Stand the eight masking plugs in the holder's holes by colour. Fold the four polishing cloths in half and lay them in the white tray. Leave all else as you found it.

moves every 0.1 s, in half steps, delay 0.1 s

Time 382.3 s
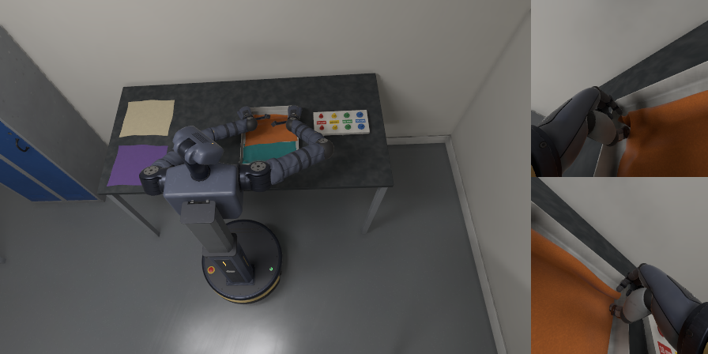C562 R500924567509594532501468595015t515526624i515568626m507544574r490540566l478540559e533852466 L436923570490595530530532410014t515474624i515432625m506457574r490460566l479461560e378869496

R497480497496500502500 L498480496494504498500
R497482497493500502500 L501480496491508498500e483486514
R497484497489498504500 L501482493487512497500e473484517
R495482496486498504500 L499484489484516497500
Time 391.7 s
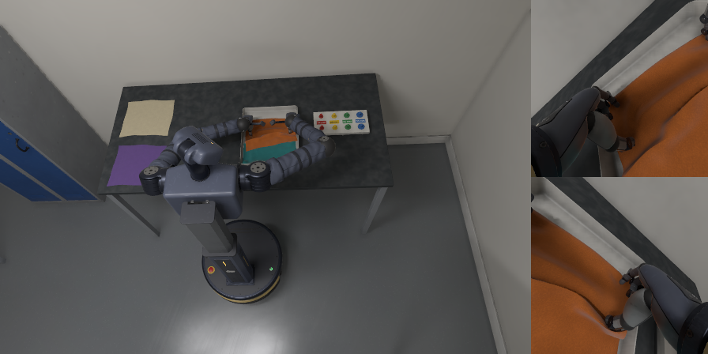C562 R496930553500600501501499600047t515504624i515588626m506544574r490541566l478539559e534848466 L440930552500600501498501400045t518495624i515413625m506457574r490460566l479461560e364872498

R500502503 Lt499499500
L500504500t498499500
hold
Lt497499500
Lt498495500i500506500
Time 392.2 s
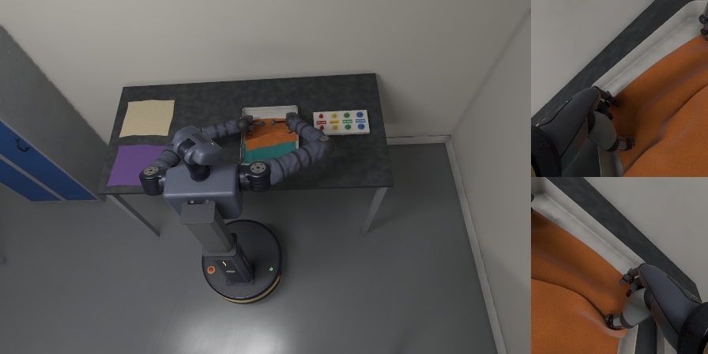C562 R496930553500600501501499600045t515506625i515588626m506544574r490541566l478539559e534848466 L440930552500600501498501400045t516494624i515412625m506457574r490460566l479461560e364872498

Lt499488500i500513500
Lt500488500i500513500
Lt500489500i500512500
Lt500492500i500505500
Lt500499500i500504500
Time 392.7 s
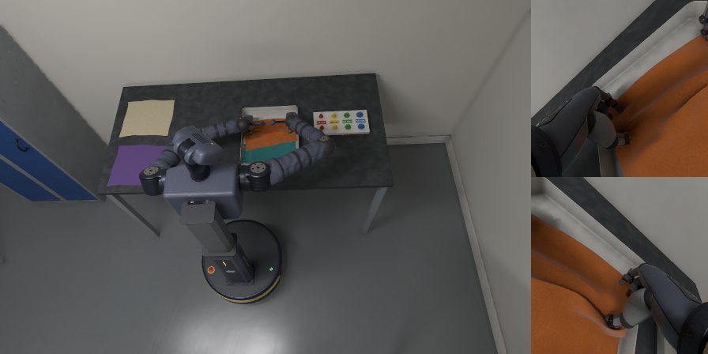C562 R496930553500600501501499600045t515506625i515587626m506544574r490541566l478539559e534848466 L440930552500600501498501400026t515482624i515425625m506457574r490460566l479461560e364872498

Lt500498500i500503500
hold
Ri501499499 Lt501489498i501512498m500500498r500499498l500500498
Lt502480495i503520495m500500497r500500497l501500497
Lt502479494i503521494m500500497r500500497
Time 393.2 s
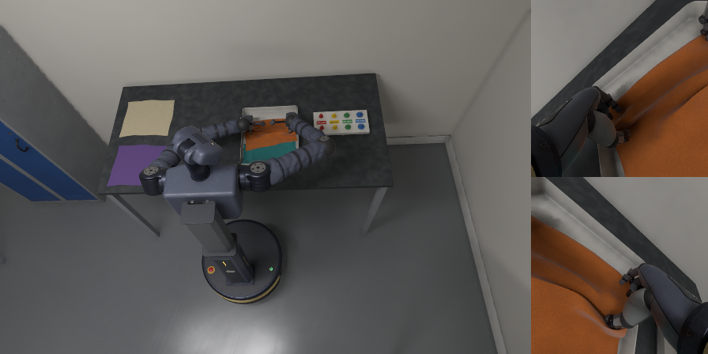C562 R496930553500600501501499600045t515506625i515587625m506544574r490541566l478539559e534848466 L440930552500600501498501400015t515475623i515432624m506457573r490460565l478461559e364872498

R500502500 L500502500498500499500t501489498i502511498m500500497r500500497l501499497
Lt499500501i499500501m500500497r500500497
Ri500500501 Lt499504503i499495503m500500497l500500498
Lt499504502m500500497r500500497l500500498
